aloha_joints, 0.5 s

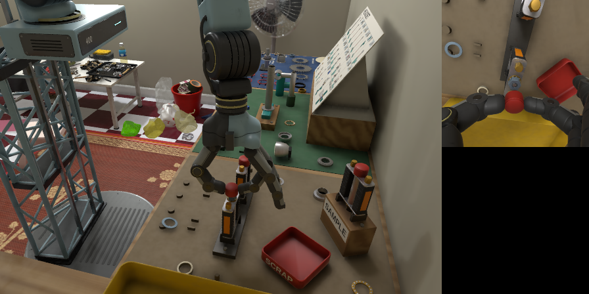R joints 15 49 -23 109 31 20 -60, 596 -383 908, 5 -17 -98, 100 4 4, 22, tips 0 -25 157, 30 95 177, 0 20 160, -30 96 176. Torso joints 621. Base. Camera 634 -916 1359, -10 84 -54, 99 12 0
[0.254, 0.850, -0.406, 1.905, 0.547, 0.349, -1.056, 0.15, 0.000, -0.025, 0.157, 0.030, 0.095, 0.177, 0.000, 0.020, 0.160, -0.030, 0.096, 0.176, 0.621, 0.000, 0.000, 0.000]

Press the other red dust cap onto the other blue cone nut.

[0.268, 0.869, -0.372, 1.907, 0.558, 0.337, -1.057, 0.05, 0.000, -0.021, 0.155, 0.030, 0.095, 0.177, 0.000, 0.013, 0.157, -0.030, 0.095, 0.176, 0.621, 0.000, 0.000, 0.000]
